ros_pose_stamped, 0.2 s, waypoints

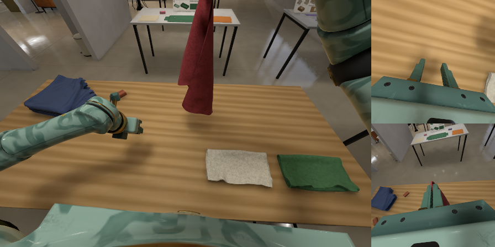R 531 -12 1387, 84 19 -50, 22 -97 0, 3. L 404 233 983, 42 -1 -91, -2 -100 1, 41. Base. Camera 122 6 1421, 60 5 -80, 8 -100 0
right_pose: {position: {x: 0.5305, y: -0.0118, z: 1.3869}, orientation: {x: -0.861, y: -0.096, z: -0.496, w: 0.057}}
right_gripper: {position: 0.0026}
left_pose: {position: {x: 0.4036, y: 0.2334, z: 0.9834}, orientation: {x: 0.976, y: -0.008, z: 0.215, w: 0.006}}
left_gripper: {position: 0.0406}
base: {forward: 0.0000, left: 0.0000, turn_left: 0.000}

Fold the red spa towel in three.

right_pose: {position: {x: 0.5304, y: -0.0117, z: 1.3868}, orientation: {x: -0.863, y: -0.097, z: -0.493, w: 0.055}}
right_gripper: {position: 0.0039}
left_pose: {position: {x: 0.4034, y: 0.2333, z: 0.9835}, orientation: {x: 0.975, y: -0.008, z: 0.222, w: 0.006}}
base: {forward: 0.0002, left: 0.0006, turn_left: 0.000}
